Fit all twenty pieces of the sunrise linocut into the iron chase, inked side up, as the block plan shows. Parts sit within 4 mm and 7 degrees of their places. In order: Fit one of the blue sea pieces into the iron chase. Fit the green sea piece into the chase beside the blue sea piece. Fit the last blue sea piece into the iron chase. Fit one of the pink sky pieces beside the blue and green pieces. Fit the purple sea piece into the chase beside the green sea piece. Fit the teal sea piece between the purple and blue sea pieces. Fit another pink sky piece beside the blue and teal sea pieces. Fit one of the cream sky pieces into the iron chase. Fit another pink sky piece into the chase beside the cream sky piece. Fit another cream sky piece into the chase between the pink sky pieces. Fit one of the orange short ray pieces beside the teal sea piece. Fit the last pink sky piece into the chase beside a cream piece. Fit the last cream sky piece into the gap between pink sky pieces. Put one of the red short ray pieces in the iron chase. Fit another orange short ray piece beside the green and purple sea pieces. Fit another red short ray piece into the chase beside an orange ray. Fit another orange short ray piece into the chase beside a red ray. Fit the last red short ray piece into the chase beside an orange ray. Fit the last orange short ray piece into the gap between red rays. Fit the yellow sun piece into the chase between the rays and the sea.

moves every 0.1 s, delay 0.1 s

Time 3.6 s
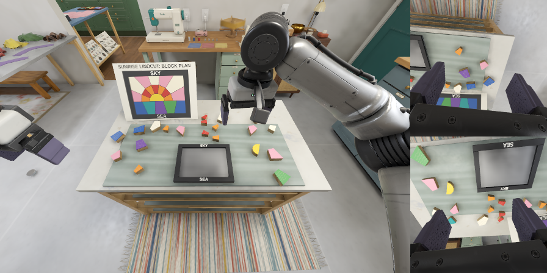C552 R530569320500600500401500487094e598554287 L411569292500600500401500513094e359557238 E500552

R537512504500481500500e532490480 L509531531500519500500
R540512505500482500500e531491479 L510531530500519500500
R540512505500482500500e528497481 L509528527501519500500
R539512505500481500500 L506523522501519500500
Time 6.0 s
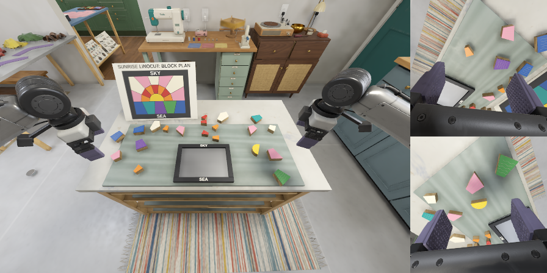C552 R587595325500600500459500409086e635564261 L416593315501600502461499592094e365565252 E500552

R496540480500519500500 L483523529504517499500
R496543479500519500500e509513488 L482524530504517499500
R496543480500519500500e509512489 L482525530504517499500
R496539482500519501500e507513489 L482525530504517499500
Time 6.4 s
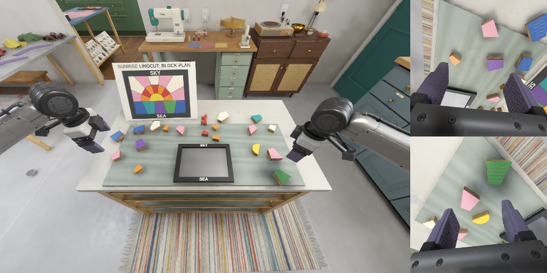C552 R585611317500600500435501424066e639569256 L409602327505600505485495599080e366568254 E500552

R496535484500519501500e505511492 L481525530504517500500
R498528487499519500500e503509495 L482525531505517500500
R499521490499519500500 L482525531505517500500
R499514494500519500500 L482525531505517500500
